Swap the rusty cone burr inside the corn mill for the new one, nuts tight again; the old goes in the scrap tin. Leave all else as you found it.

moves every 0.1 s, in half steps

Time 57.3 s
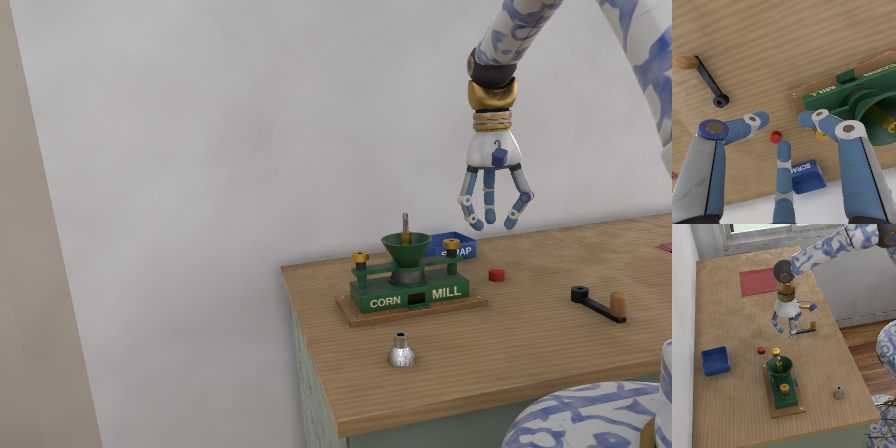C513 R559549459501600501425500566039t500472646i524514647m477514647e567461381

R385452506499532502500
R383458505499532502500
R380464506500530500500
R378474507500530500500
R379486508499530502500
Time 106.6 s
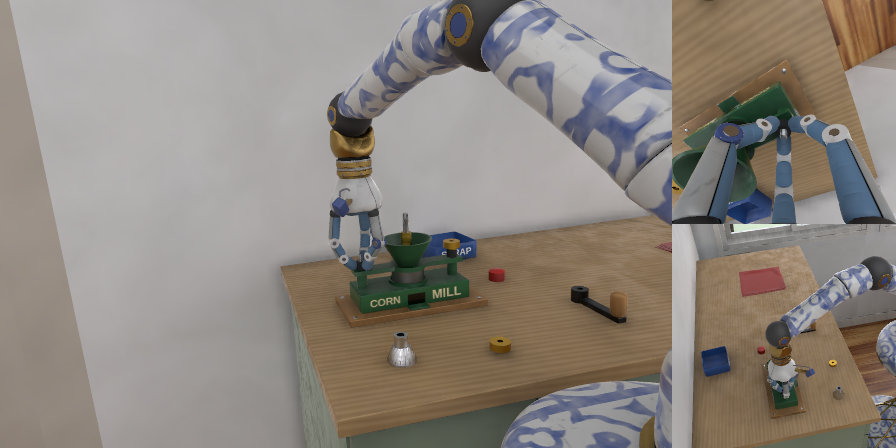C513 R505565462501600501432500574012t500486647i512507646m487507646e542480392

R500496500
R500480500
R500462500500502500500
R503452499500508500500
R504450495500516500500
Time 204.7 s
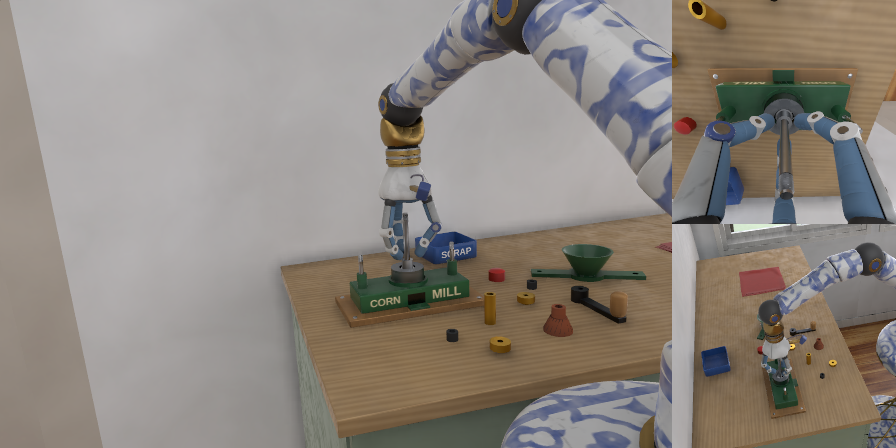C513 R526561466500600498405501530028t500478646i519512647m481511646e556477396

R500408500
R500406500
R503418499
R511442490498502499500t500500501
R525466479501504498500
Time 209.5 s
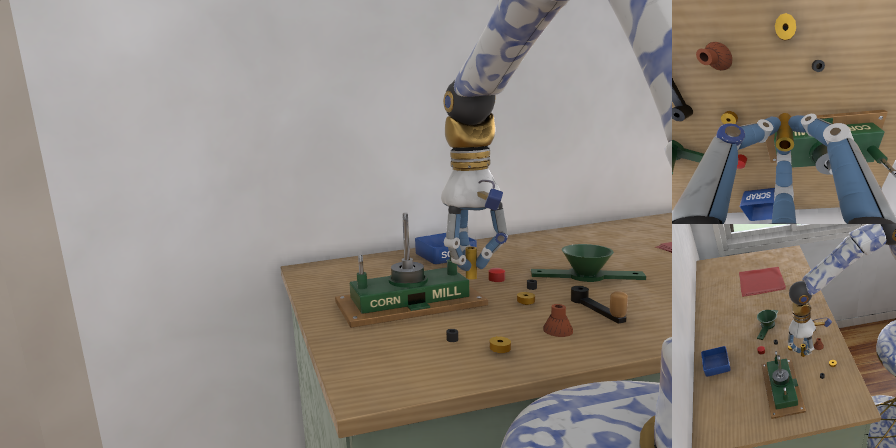C513 R548560447501600500408500539012t500487646i513507646m488507646e567459378

R442410548500494500500
R440414554500494500500
R437418555500492500500
R438428553500492500500
R442442548500494500500
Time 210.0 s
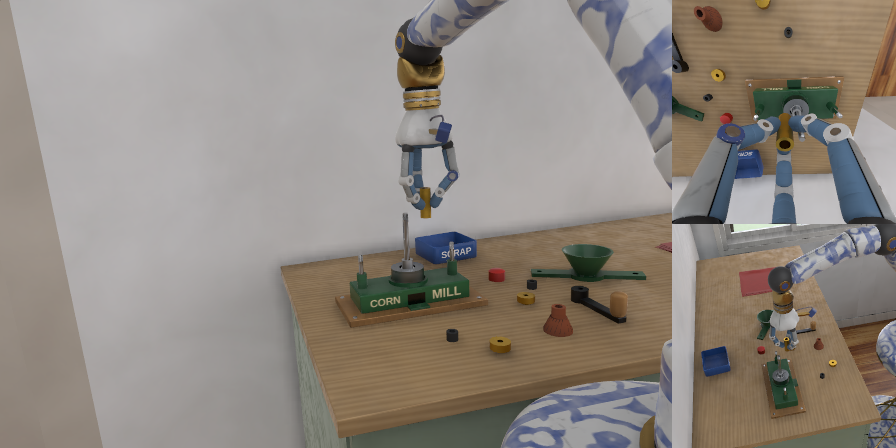C513 R533538461501600500406501533012t500487646i513507646m488507646e561465385

R456470537500496500500
R473494525502496501500
R488504512
R496502505
hold
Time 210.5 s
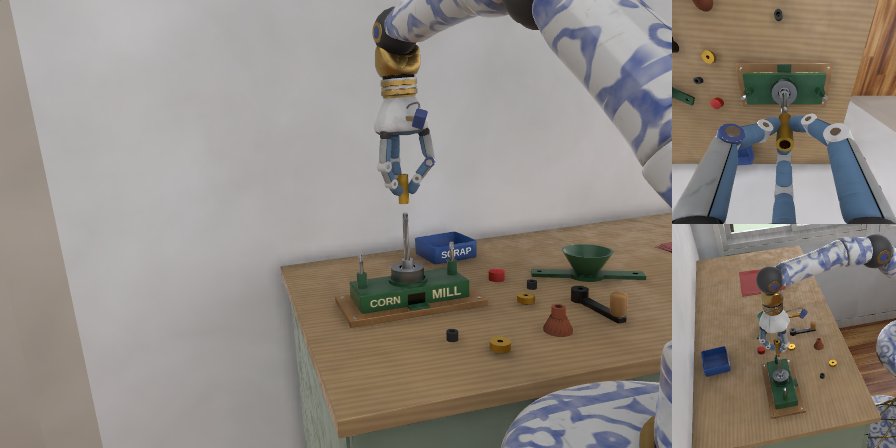C513 R526534466501600501405501531012t500487646i513507646m488507646e557471391

hold
R501510498
R503520499
R503520499
R502516501
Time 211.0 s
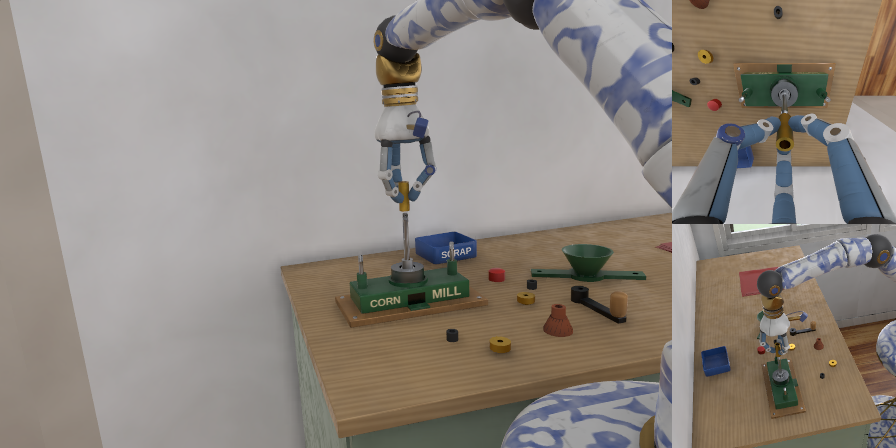C513 R526538466501600501405501531012t500487646i513507646m488507646e557471391

R501512498
R501510498
R500506500
hold
hold
hold
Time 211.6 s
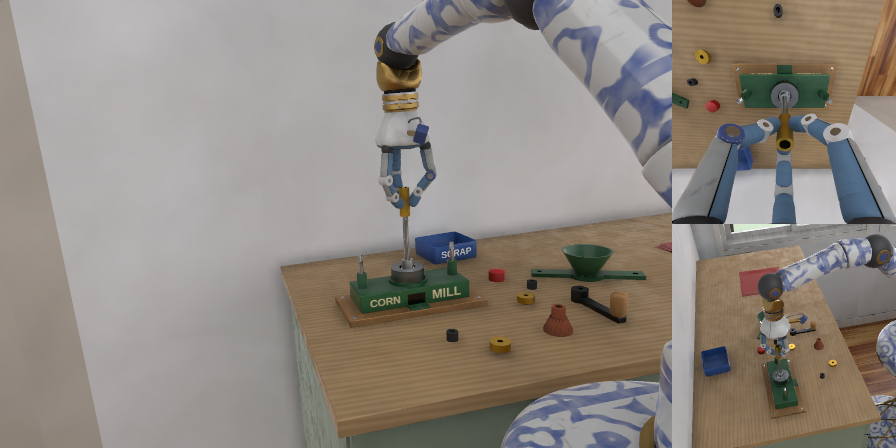C513 R526540466501600501405501531012t500487646i513507646m488507646e557471391

R500504500
R500510500
R501514498
R501514498
hold
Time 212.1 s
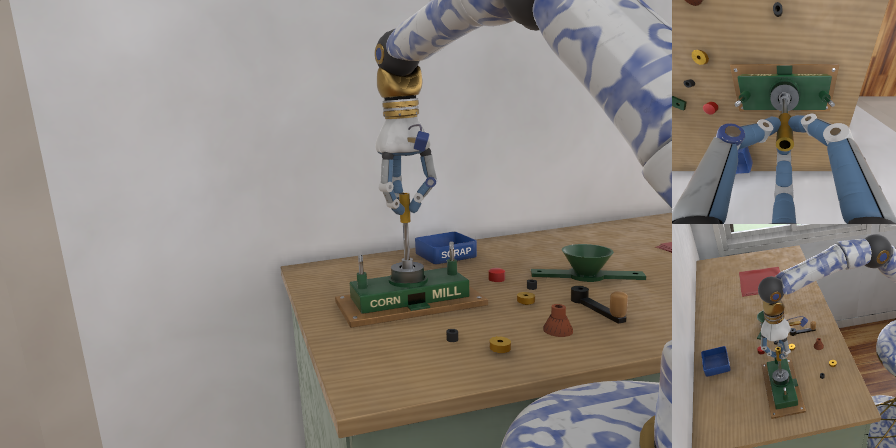C513 R526543466501600501405501531012t500487646i513507646m488507646e557471391

R500502500
hold
Rm513494493
R500502500
R500522500
R500544500
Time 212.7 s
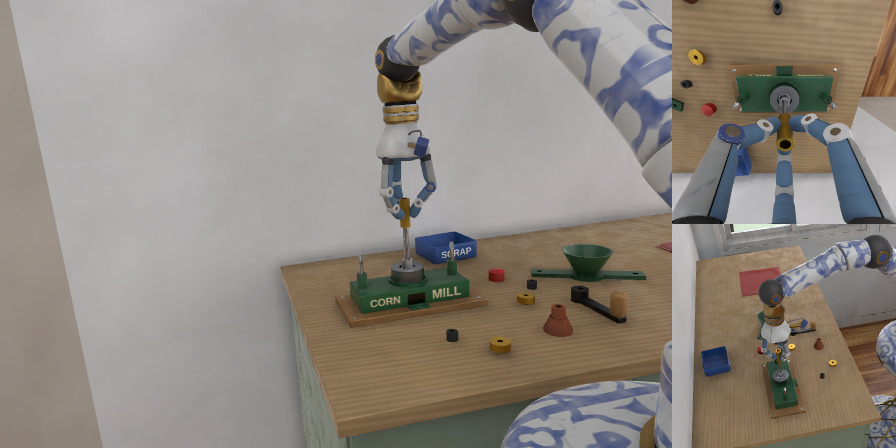C513 R526546466501600501405501531012t500487646i513507646m488508646e557472391

R500562500
R500564500
R501552498e491508505
R501534498
R500516500
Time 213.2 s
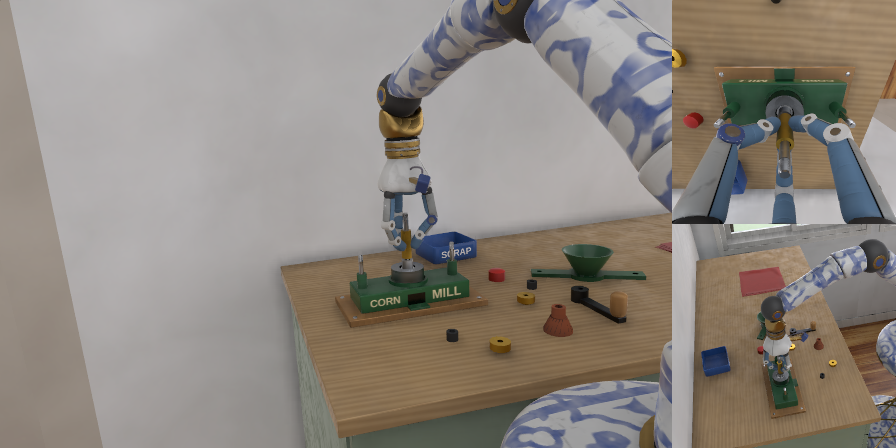C513 R526559466501600501405501530012t500487646i513507646m488508646e555474393

hold
hold
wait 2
Rt500508497i490494495m510494495
Rt500503499i496498499m503498499
Rt500499500i500501500m499500500
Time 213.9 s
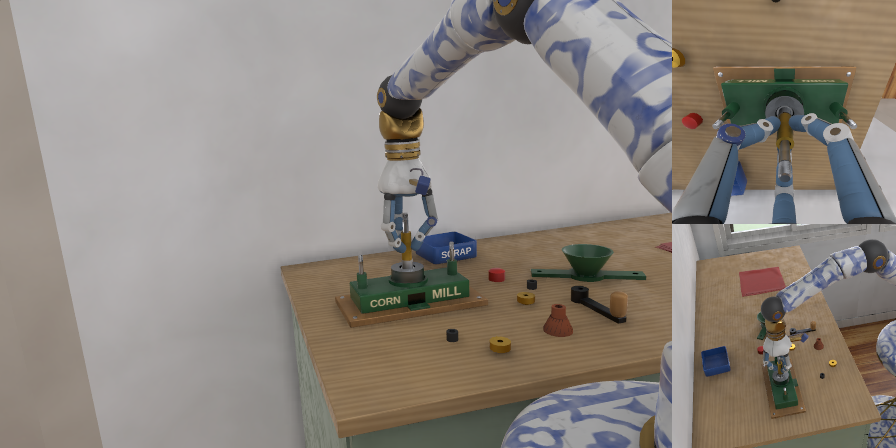C513 R526560466501600501405501530013t500487647i514508647m488508647e555474393

Ri501501500m499501500
Rt500498499i501501499m499501499
R500494500t500498499i502501499m498501499
R500474500t500494500i505503500m495503500
R501450498t500489500i509505500m491505500
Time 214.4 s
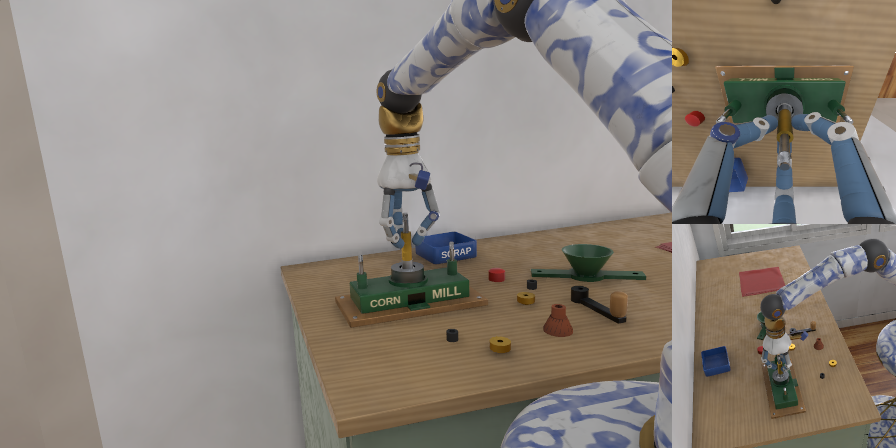C513 R526556466501600501405501530023t500481646i518510646m484510646e555474393

R501428498t500484500i513508500m487507500
R502418501500502500500t500482500i515509500m485508500
R512430503500516500500t500482500i516510500m483509500
R530454507500534500500t500482500i517510500m483509500
R562480513500550500500t500482500i517509500m483509500
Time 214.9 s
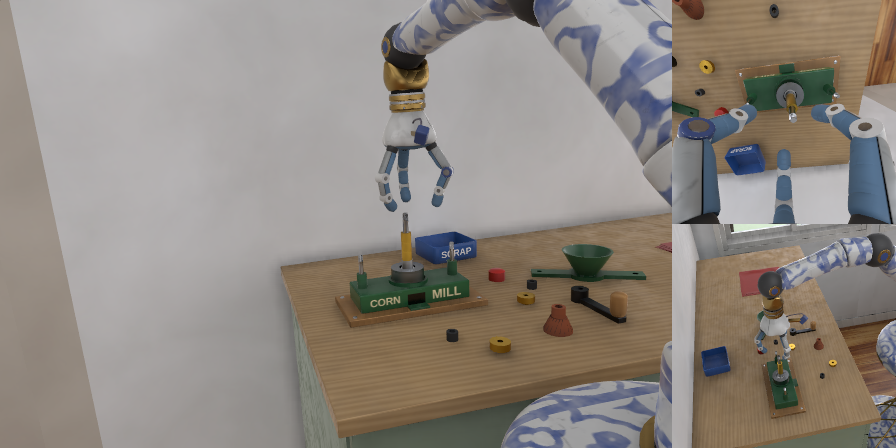C513 R531540467501600501411500546075t500454646i540523647m461522647e557470390

R592498521500558500500t500486500i513507500m487508500
R610510525500562500500
R618520526500566500500i503502500
R618526526500568500500m498501500
R618528526500570500500
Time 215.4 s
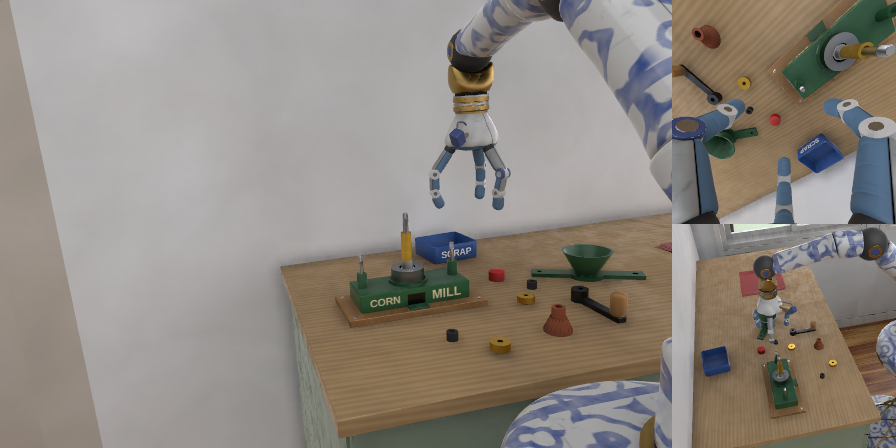C513 R560544473501600501452499588098t500443646i550529647m451529647e566470392

R618530526500570500500
R618534526500572500500
R616538525500572500500
R614540525500570500500
R614542525500568500500
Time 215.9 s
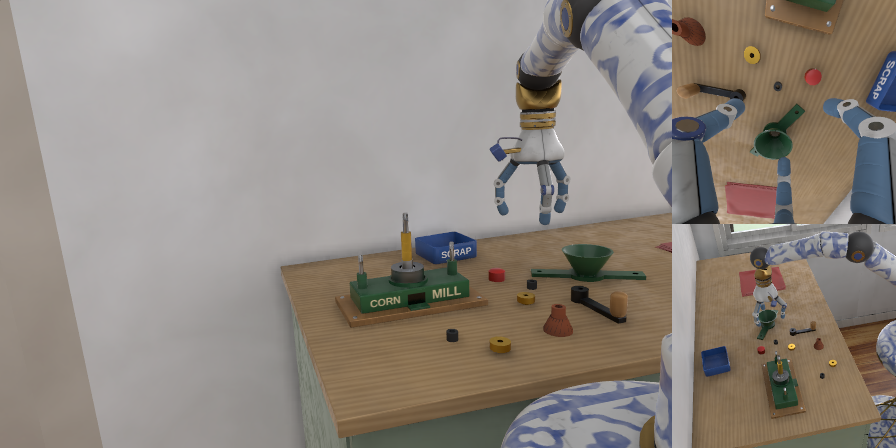C513 R591553480500600500516500599098t500443646i550529647m450529647e576478400

R613546524500568500500
R604550522501566498500
R592552521501562498500
R566548515501560498500
R538540509502556501500
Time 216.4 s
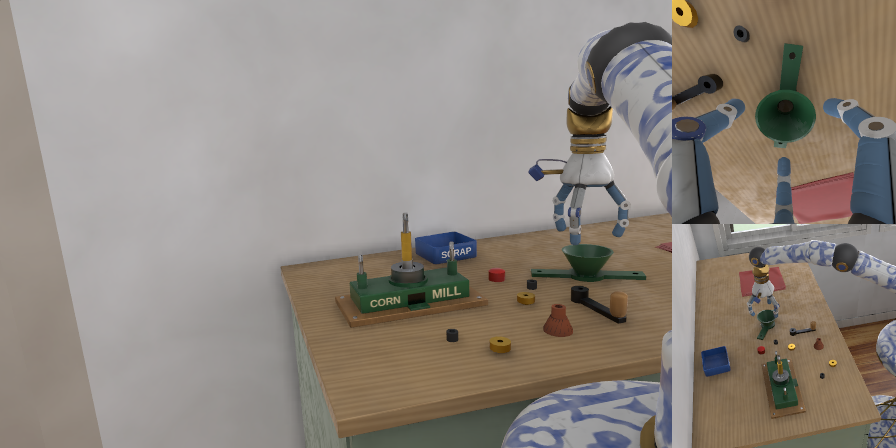C513 R614566485501600500568500573098t500443646i550529647m450529647e588493408

R514522502503536499500
R504506500
R500500500
hold
R500502500
R500520500500498500500
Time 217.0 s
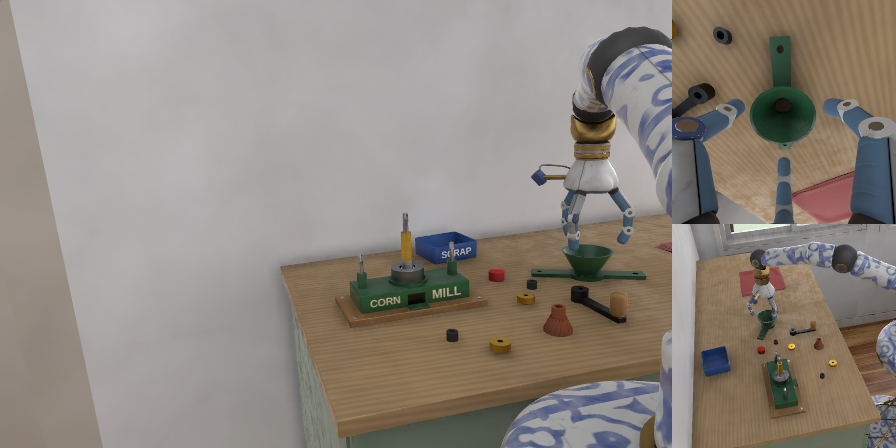C513 R615568485501600501575499566098t500443646i550529647m450529647e588494408

R501542498500496500500
R501556498
R499556497
R498544499
R500530500
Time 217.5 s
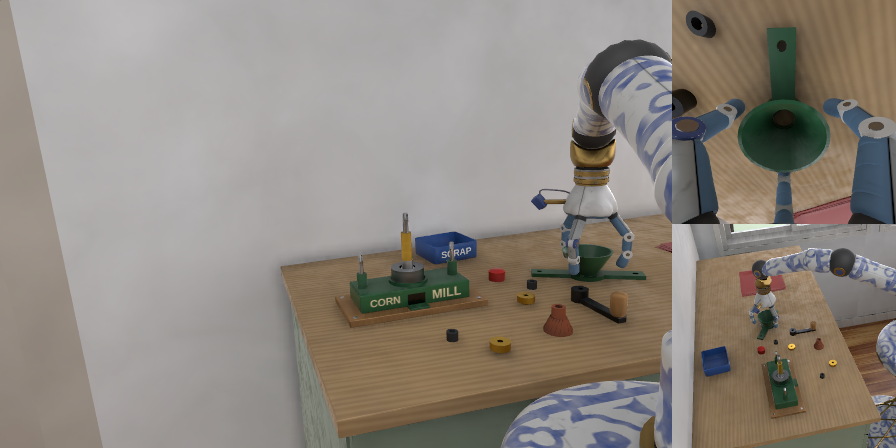C513 R615581485501600501574499567098t500443646i550529647m450529647e588498410

R500514500
hold
hold
Rt500506500i496498500m504498500
hold
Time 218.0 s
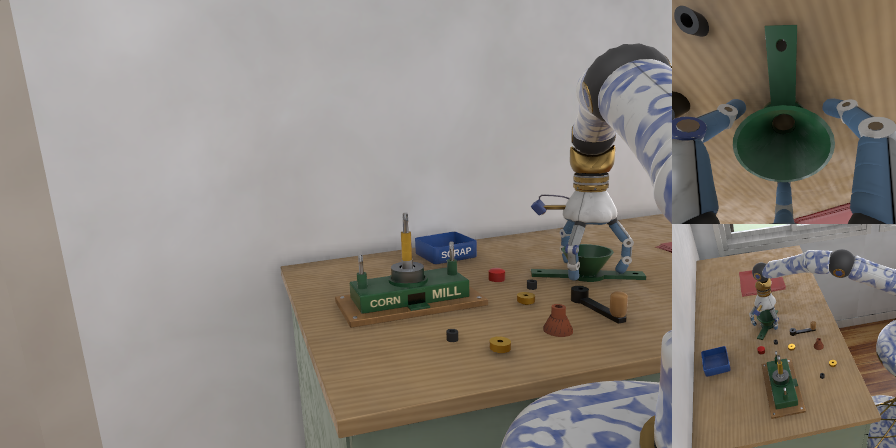C513 R615583485501600501574499567094t500446646i548528647m452528647e588499410

Ri496498500m504498500
Ri496497500m504497500
Rt500503500i496497500m504497500
Rt500504500i496497500m504497500
R500500500500502500500t500505500i496498500m504498500
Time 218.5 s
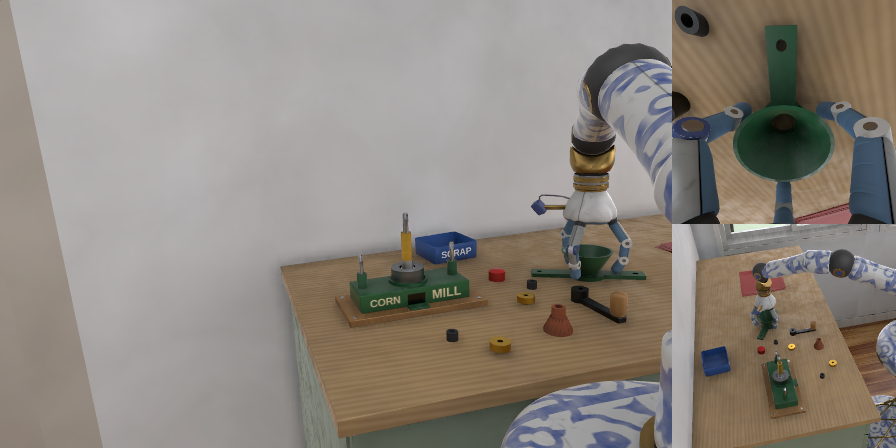C513 R615583485501600501574499567081t500452646i542524647m457524647e588499410

Rt500505500i496498500m505498500
Rt500505500i496498500m504498500
Rt500505500i496498500m504498500
Rt500505500i496498500m504497500
Rt500505500i496498500m504497500
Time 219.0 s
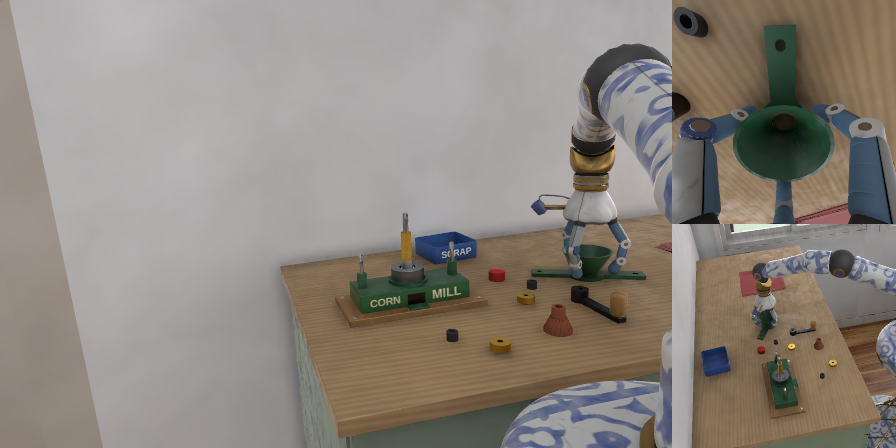C513 R615583485501600501575499566068t500459646i537521647m463521647e588499410

R500500500499502502500t500505500i496497500m504497500
Rt500499500i495497500m504498500
Ri495497500m505498500
Ri495498500
Ri495497500m504498500
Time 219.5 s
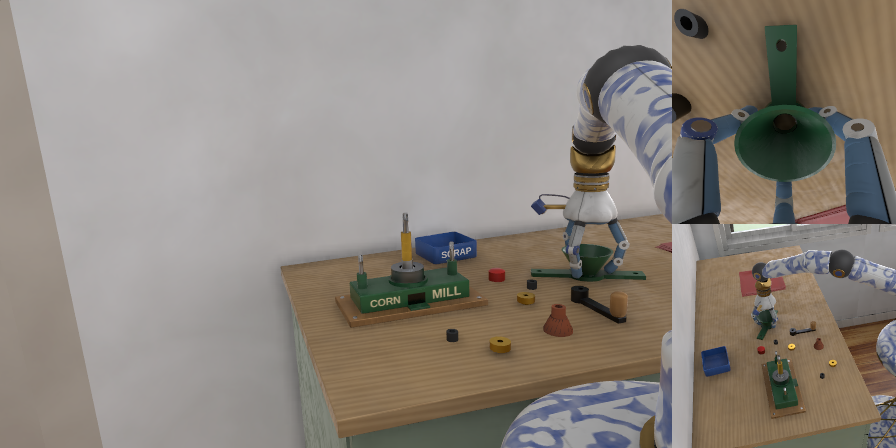C513 R615583485501600500575499566060t500459647i531518647m468519647e588499410

Ri495497500m504497500
Ri500500499m504497500
Ri501501500m504497500
R500498500i501501500m504498500
R498484499m504498500
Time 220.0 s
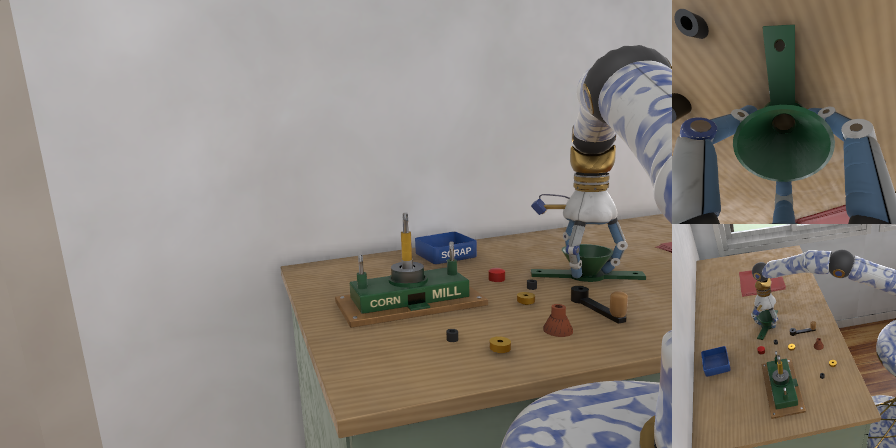C513 R615583485500600500575499566056t500459647i530517647m472516647e588499410

R492466498t500501500i499499500m501499500
R470446493500498500500t500505499i493496498m505497498
R446434488t500508498i489493496m510495496
R426430483500496500500t500509498i487492495m512494495
R418434482i489494497
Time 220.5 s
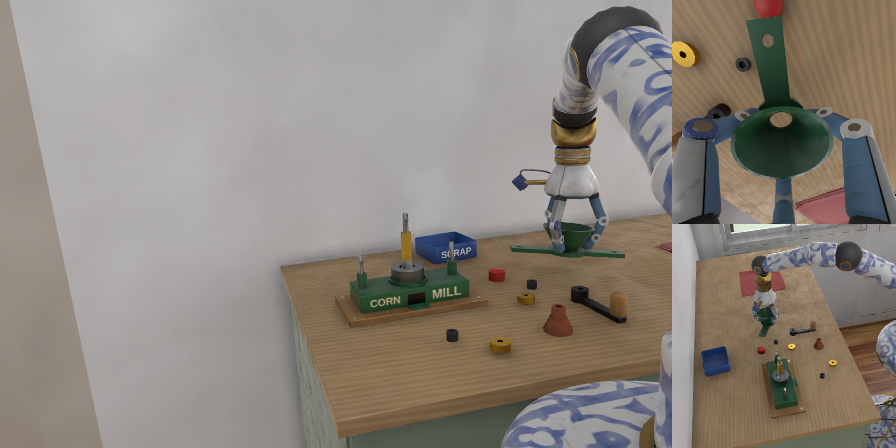C513 R603568482501600501574499567048t500463645i527515646m475514646e582489406

R414438482498496499500i490496497
R410440480498496499500
R408444479
R408446479499496502500i490496497
R408448479
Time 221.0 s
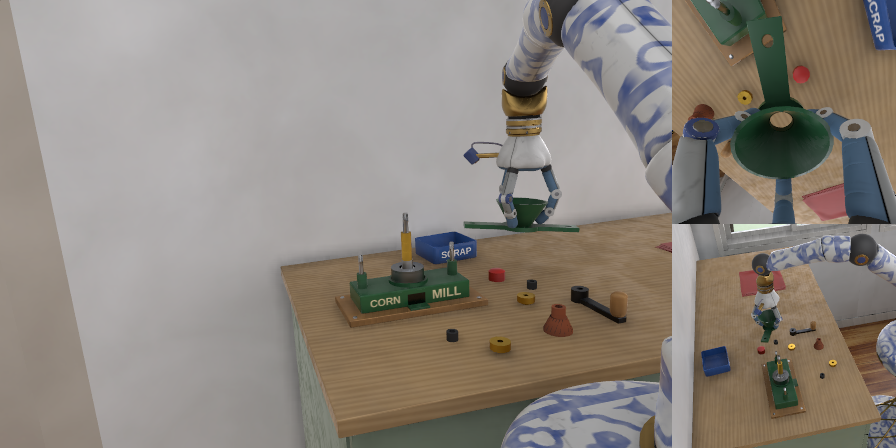C513 R579553477501600501572499570048t500464645i527515646m475514646e570477398

R408450479500496500500
R405452478498496499500
R404454479497496501500
R404456479499496502500t500504500i489497497m511496497
R404458479500496500500
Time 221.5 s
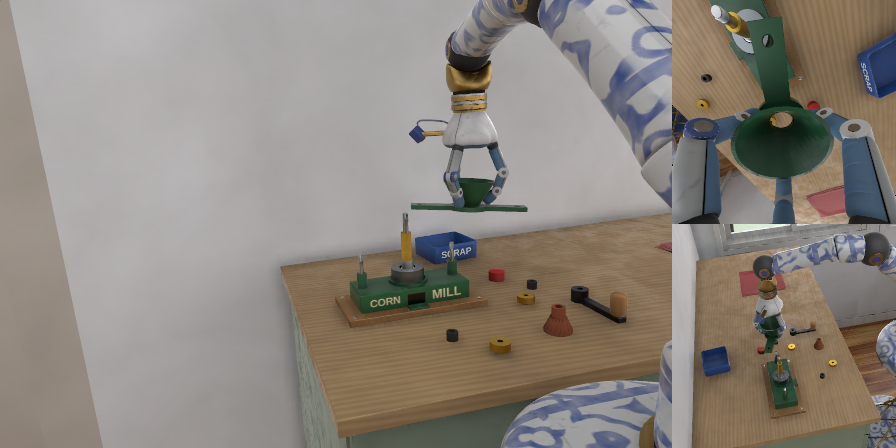C513 R554541472501600501569499572048t500464645i527516646m475514646e560471391

R400462478
R399468480500496500500
R404478479
R413492479499498502500
R439518485499498502500e469510495
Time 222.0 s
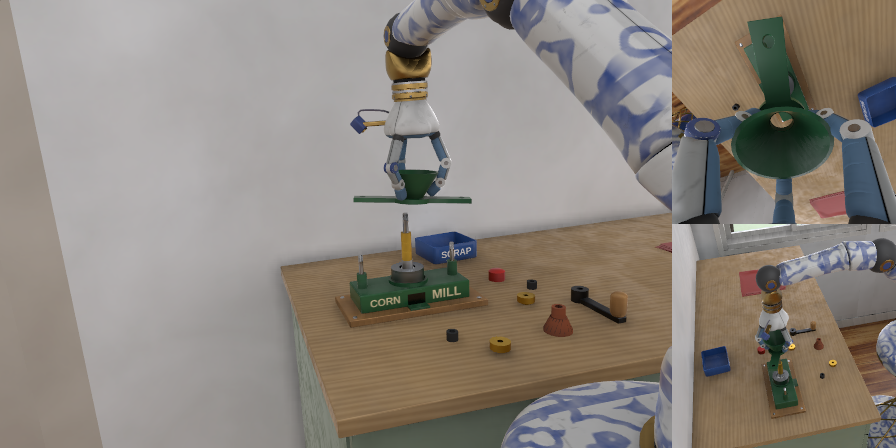C513 R529536467501600501568499574048t500464646i527516646m475515646e550471388

R466542493
R488560497
R498568499
R501560498
R500544500
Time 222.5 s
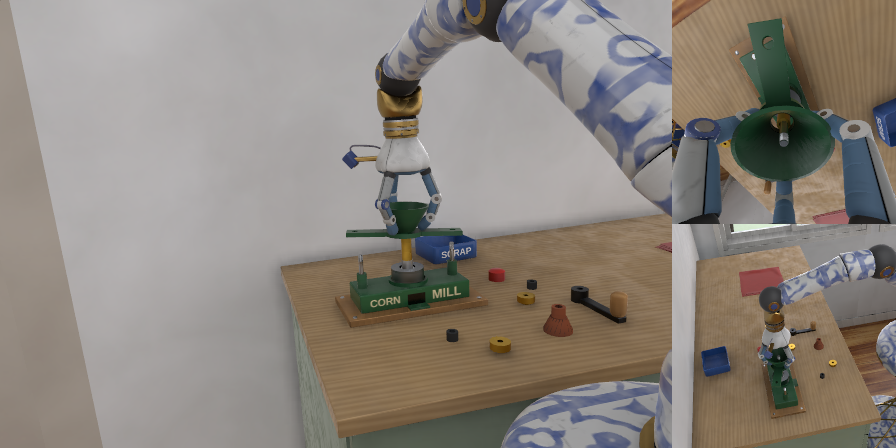C513 R526552466501600500567499574047t500464646i526516646m476514646e546474388

R500524500
hold
hold
R501498498
hold
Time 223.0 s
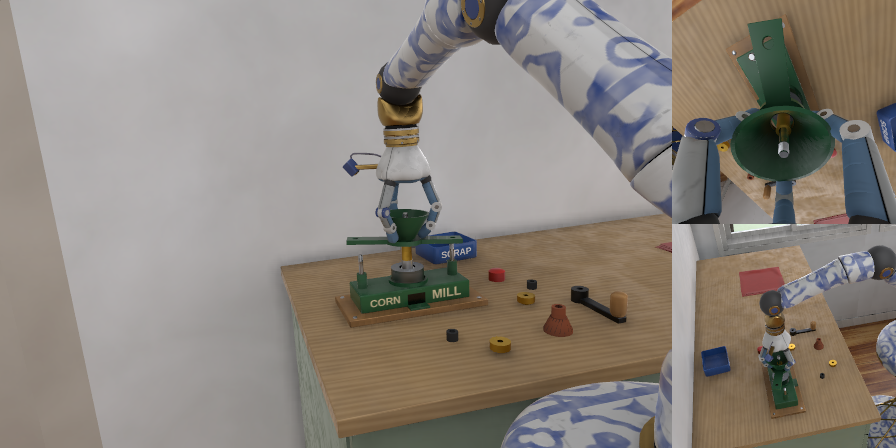C513 R526554466500600500567499574047t500464646i526516646m476514646e546474389

R503500499503484499500
R506506501506454496500
R506510501507448494500
R504512500504468495500
R500512500503486499500
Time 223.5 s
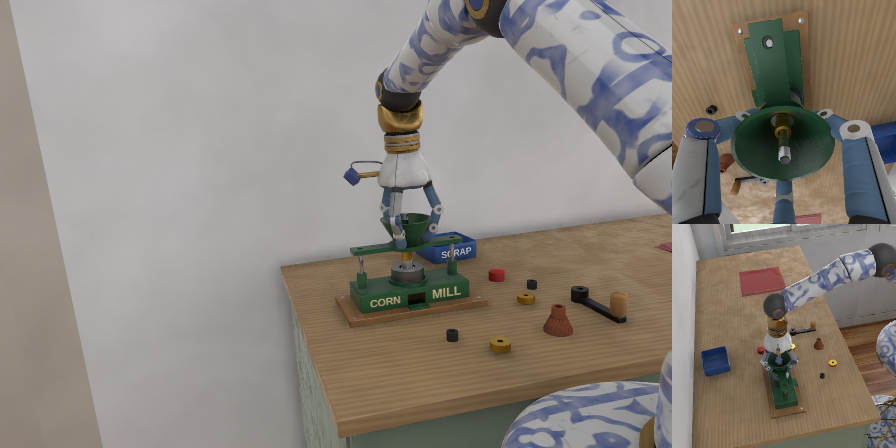C513 R527557466503600505543494590047t500464646i526516646m476514646e547473388

R500512500
R503508499
R501504498
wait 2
Ri491495497m511496496
R500500500
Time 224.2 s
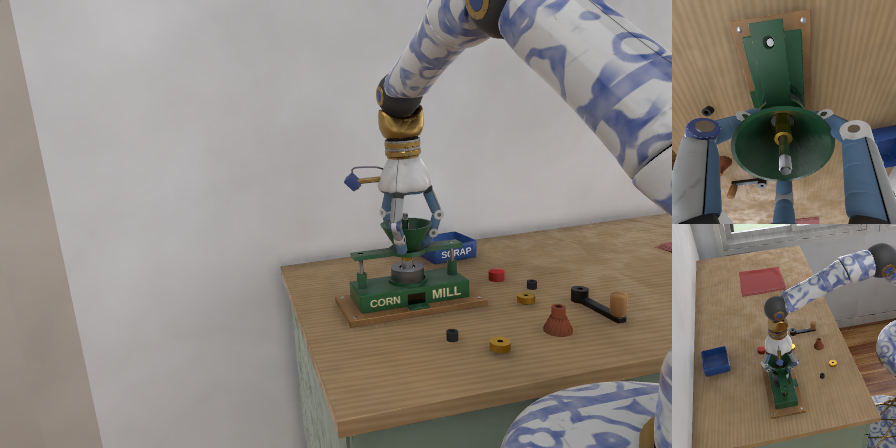C513 R527559466503600505542494591047t500465646i526517646m476514646e547473388

R500506500
R500510500
R500512500
R500508500501500498500
hold
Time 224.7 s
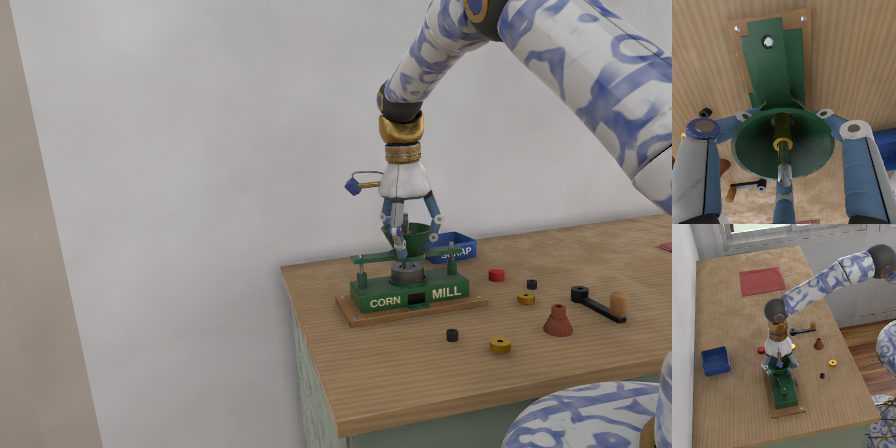C513 R527561467502600505542494591047t500465646i526516646m476515646e546474389

hold
R500492500
R500484500
R500486500
hold
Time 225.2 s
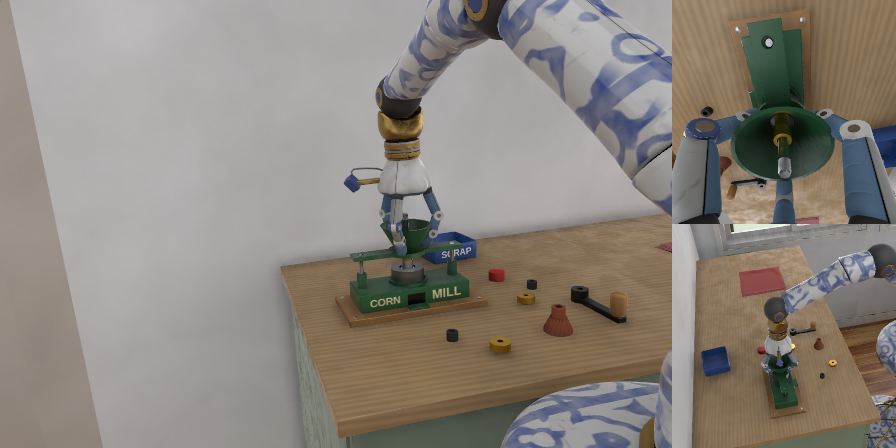C513 R527559467503600505542494591046t500465646i526516646m476515646e546473388

hold
hold
R501502498
R501508498
R500510500498502499500
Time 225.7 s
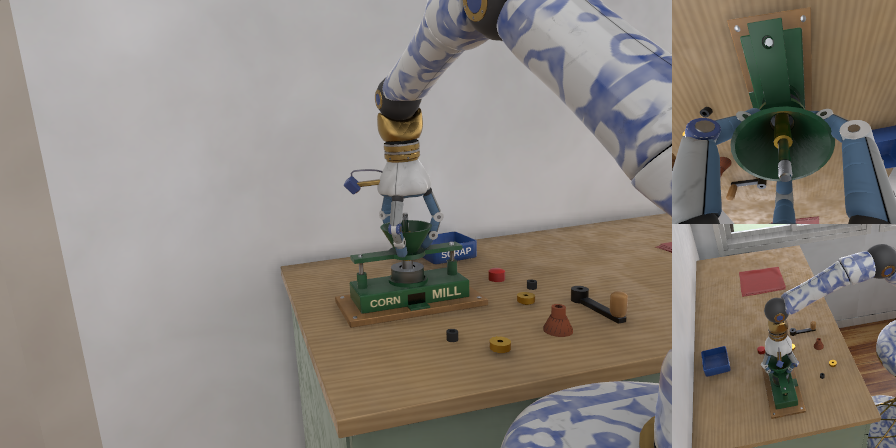C513 R527560466503600505542494590046t500465646i526516646m476515646e546473388

R500510500
hold
hold
hold
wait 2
R501508498
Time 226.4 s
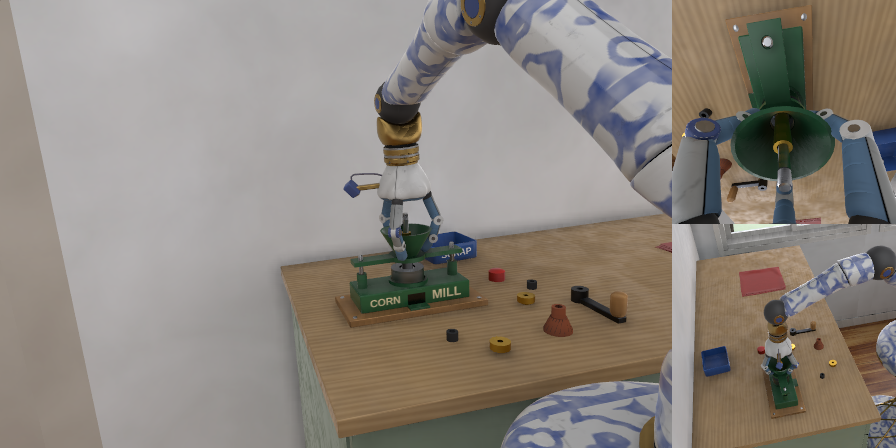C513 R527561467504600505543494590046t500465646i526516646m476515646e546474389

R501518498
R500520500i492496498
R500514500
R500508500
hold
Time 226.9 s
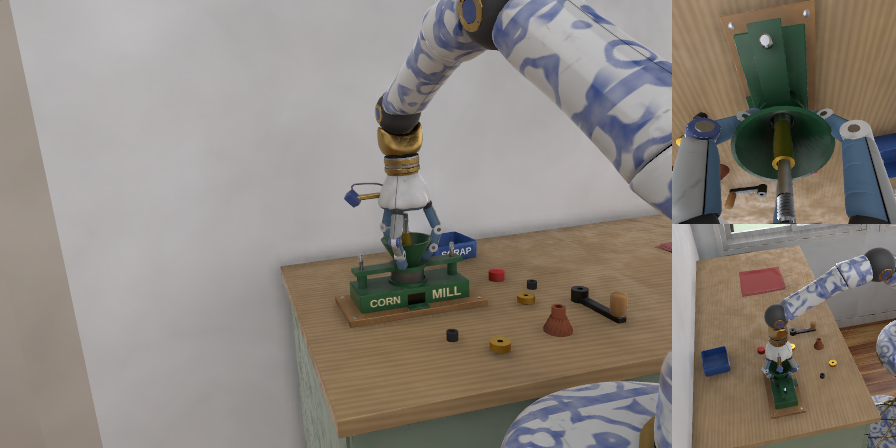C513 R527565467504600505543494590046t500465646i526516646m476515646e545475390

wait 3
Rt500502499i494497498m507497497
Rt500501500i498499500m502499499
Rt500499500i501500500m499500500
R501500498500502500500t500498500i501501500m499501500
Rt500498500i502501500m499501500
Rt500497500i503502500m498502500
